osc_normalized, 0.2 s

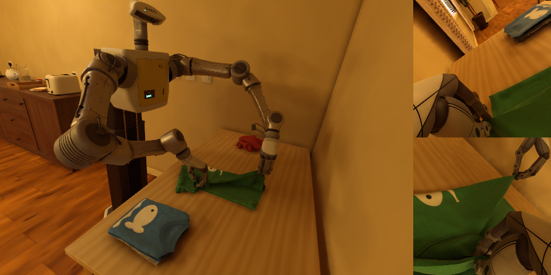R 459 -125 786, -2 0 -100, 92 38 -2, 0, tips 19 50 131, 25 64 135, 6 61 133, -11 60 132. L 717 -3 869, 0 -2 -100, -17 99 -2, 0, tips 19 -50 131, 25 -64 136, 7 -59 134, -11 -56 131. Base. Camera 777 -768 1313, -37 84 -39, 90 43 8

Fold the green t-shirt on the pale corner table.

[-0.023, 0.027, 0.106, 0.001, -0.006, 0.069, 1.00, 0.000, 0.000, 0.000, -0.002, -0.007, -0.003, 0.001, -0.011, 0.001, 0.000, 0.000, 0.000, 0.000, 0.000, 0.000, 0.000, 0.000, 0.000, 1.00, 0.000, 0.000, 0.000, 0.000, 0.000, 0.000, 0.000, 0.000, 0.000, 0.000, 0.000, 0.000, 0.000, 0.000, 0.000]
